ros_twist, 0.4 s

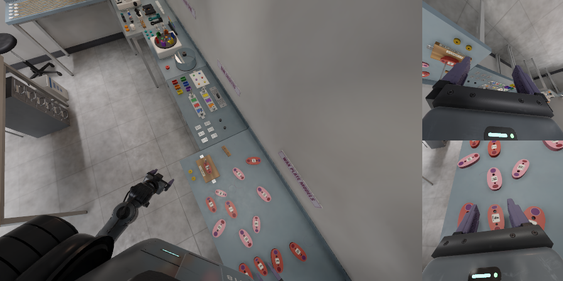R -25 -339 72, 48 63 -61, 79 -61 0, 63. L 230 292 183, 44 5 -90, 19 97 15, 94. Base. Camera 213 18 984, 34 11 -93, 32 -95 0

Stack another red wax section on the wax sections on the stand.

right_twist: {linear: {x: -0.001, y: 0.001, z: -0.061}, angular: {x: 0.00, y: 0.00, z: 0.00}}
right_gripper: {position: 0.063}
left_twist: {linear: {x: 0.000, y: 0.000, z: 0.000}, angular: {x: 0.00, y: 0.00, z: 0.00}}
left_gripper: {position: 0.094}
cmd_vel: {linear: {x: 0.000, y: 0.000}, angular: {z: 0.000}}
